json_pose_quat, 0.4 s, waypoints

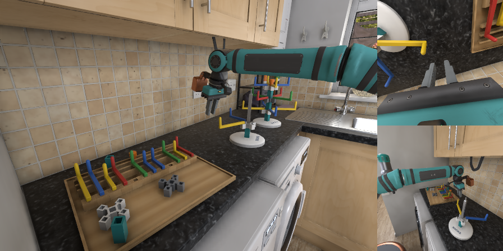R 787 253 166, 26 4 -96, -16 99 -1, 22. Base. Camera 132 698 363, 85 -43 -31, -46 -89 -2
{"arm": {"position": [0.787, 0.253, 0.166], "rotation": [0.134, -0.081, 0.988, 0.007], "gripper": 0.022}, "base": [0.000, 0.000, 0.000]}

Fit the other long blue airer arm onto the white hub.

{"arm": {"position": [0.734, 0.415, 0.153], "rotation": [0.084, -0.092, 0.992, 0.009]}}
